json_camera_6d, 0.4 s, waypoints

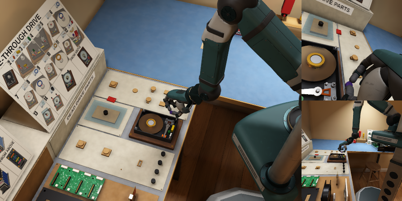R 81 47 1361, -17 71 69, -62 -62 49, 2, tips 18 33 107, 18 57 108, 7 44 66. Base. Camera 1145, 0 -62 -79
{"arm": {"position": [0.081, 0.047, 1.361], "rotation": [-0.767, 0.342, -0.542, -0.619, -0.618, 0.486], "gripper": 0.002, "thumb": [0.018, 0.033, 0.107], "index": [0.018, 0.057, 0.108], "middle": [0.007, 0.044, 0.066]}, "base": [0.000, 0.000, 0.000]}

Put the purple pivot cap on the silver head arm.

{"arm": {"position": [0.069, 0.075, 1.338], "rotation": [-0.715, 0.388, -0.581, -0.681, -0.574, 0.455], "gripper": 0.000, "thumb": [0.018, 0.037, 0.105], "index": [0.019, 0.053, 0.106], "middle": [0.007, 0.044, 0.066]}, "base": [0.000, 0.000, 0.000]}
